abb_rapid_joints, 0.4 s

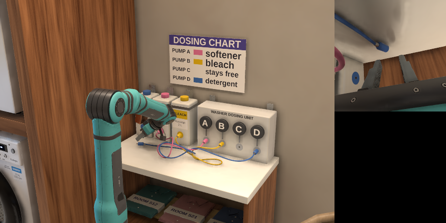R joints -14 -3 119 52 66 -105, 557 290 55, -7 72 -69, -99 -10 0, 37. Camera -843 -1021 859, 74 59 -33, 62 -78 -3
MoveAbsJ [-14.0,-2.8,119.4,51.8,66.2,-105.4], vmax, fine, tool0;
g_MoveTo 37.4;

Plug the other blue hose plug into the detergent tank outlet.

MoveAbsJ [-14.2,0.5,120.6,55.0,65.4,-110.9], vmax, fine, tool0;
